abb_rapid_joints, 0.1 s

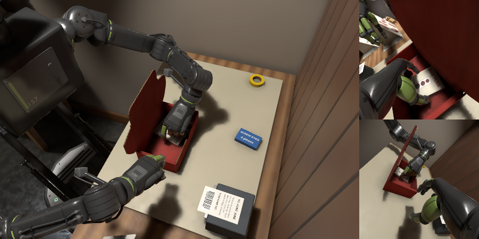R joints 70 29 -62 86 104 -65 -43, 498 -3 130, 0 26 -97, 0 97 26, 60, tips 15 9 124, 23 85 126, 6 84 125, -10 40 66, -22 39 59. L joints 40 44 -32 98 92 -94 -45, 413 199 40, -18 -1 -98, -7 100 0, 48, tips 15 -2 125, 15 -85 126, 6 -45 63, -10 -42 56, -22 -42 51. Torso joints 355. Base. Camera 792 -224 895, -36 45 -81, 81 58 -3
T_ROB_R: MoveAbsJ [69.5,29.2,-62.0,85.7,104.3,-65.3,-43.4], vmax, fine, tool0;
T_ROB_R: g_MoveTo 60.5;
T_ROB_R: Set_thumb [15.2,9.0,124.0];
T_ROB_R: Set_index [23.3,84.6,125.8];
T_ROB_R: Set_middle [6.4,84.5,124.9];
T_ROB_R: Set_ring [-9.7,40.1,65.7];
T_ROB_R: Set_little [-21.7,39.5,59.2];
T_ROB_L: MoveAbsJ [39.7,43.7,-31.7,98.0,92.3,-93.6,-45.2], vmax, fine, tool0;
T_ROB_L: g_MoveTo 47.9;
T_ROB_L: Set_thumb [15.4,-2.3,124.5];
T_ROB_L: Set_index [15.3,-85.2,125.5];
T_ROB_L: Set_middle [6.2,-45.2,62.6];
T_ROB_L: Set_ring [-10.1,-42.3,56.1];
T_ROB_L: Set_little [-21.9,-41.7,51.3];
Set_torso [355.1];
Set_base [0.0,0.0,0.0];

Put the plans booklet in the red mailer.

T_ROB_R: g_MoveTo 60.1;
T_ROB_R: Set_index [23.3,84.7,125.8];
T_ROB_R: Set_ring [-9.7,40.5,65.4];
T_ROB_R: Set_little [-21.5,39.5,59.3];
T_ROB_L: MoveAbsJ [38.4,43.6,-32.0,97.4,91.4,-92.4,-46.6], vmax, fine, tool0;
T_ROB_L: g_MoveTo 34.0;
T_ROB_L: Set_thumb [15.9,-11.8,124.5];
T_ROB_L: Set_index [15.3,-76.7,125.0];
T_ROB_L: Set_middle [6.3,-44.4,63.2];
T_ROB_L: Set_ring [-10.6,-41.9,56.5];
T_ROB_L: Set_little [-21.5,-41.7,51.3];
